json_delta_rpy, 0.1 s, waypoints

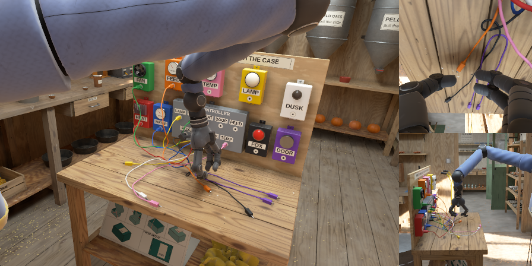R 725 -296 63, 4 -28 -96, 99 12 1, 35, tips 0 -29 159, 15 28 160, -15 28 160. Base. Camera -6 -683 542, 80 48 -37, 54 -84 8

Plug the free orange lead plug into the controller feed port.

{"arm": {"position": {"x": -7.5, "y": -0.8, "z": -13.9}, "rotation": {"roll": 0.4, "pitch": 0.2, "yaw": -6.7}, "thumb": {"thumb_x": 0.0, "thumb_y": 0.0, "thumb_z": 0.3}, "index": {"index_x": 0.0, "index_y": 0.7, "index_z": -0.5}, "middle": {"middle_x": 0.0, "middle_y": 0.1, "middle_z": 0.2}}}
